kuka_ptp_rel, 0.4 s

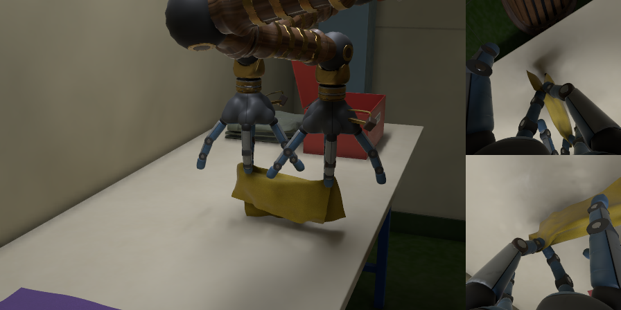R joints 49 82 -112 114 73 -73 -36, 582 -200 138, 0 0 -100, -26 97 0, 0, tips 0 -10 180, 123 0 175, 0 9 179, -115 0 177. L joints 0 77 -108 112 71 -78 41, 382 -178 139, 0 0 -100, -27 96 0, 0, tips 0 12 181, 116 0 177, 0 -6 182, -129 0 171. Torso joints 453. Base. Camera 93 1128 589, 35 -89 -29, -93 -37 -1

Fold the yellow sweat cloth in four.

R: PTP_REL {A1 -5.42, A2 -1.80, A3 -0.71, A4 -2.24, A5 -2.73, A6 -1.25, A7 4.27}
L: PTP_REL {A1 5.00, A2 -0.42, A3 -3.49, A4 3.67, A5 -3.84, A6 3.03, A7 -0.34}
